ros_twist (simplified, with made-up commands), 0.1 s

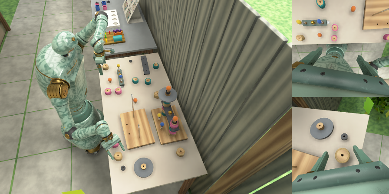R 486 -524 72, 44 -47 -77, -73 -68 0, 78. L 349 -10 349, 0 0 -100, 0 -100 0, 110. Base. Camera 686 -1022 1309, -2 62 -79, 100 3 0

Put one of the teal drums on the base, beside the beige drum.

right_twist: {linear: {x: 0.005, y: -0.001, z: -0.144}, angular: {x: 0.00, y: 0.00, z: 0.00}}
right_gripper: {position: 0.078}
left_twist: {linear: {x: 0.000, y: 0.000, z: 0.000}, angular: {x: 0.00, y: 0.00, z: 0.00}}
left_gripper: {position: 0.110}
cmd_vel: {linear: {x: 0.000, y: 0.000}, angular: {z: 0.00}}
